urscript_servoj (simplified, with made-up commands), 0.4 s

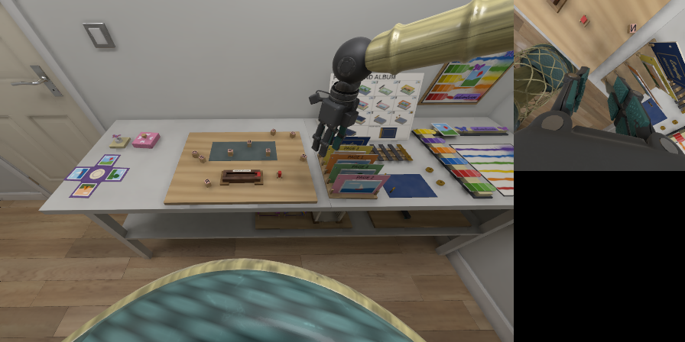R joints 140 29 48 117 -54 -65 17, 612 -73 226, 0 -1 -100, 72 -69 1, 44. Torso joints 555. Camera 127 19 602, 65 17 -74, 25 -97 0
servoj([2.4498, 0.5074, 0.8458, 2.0469, -0.9453, -1.1328, 0.3038])
rq_move(154)
set_torso([0.555])

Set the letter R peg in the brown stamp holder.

servoj([2.3377, 0.3742, 0.9796, 2.0258, -0.9846, -1.1084, 0.0664])
set_torso([0.556])
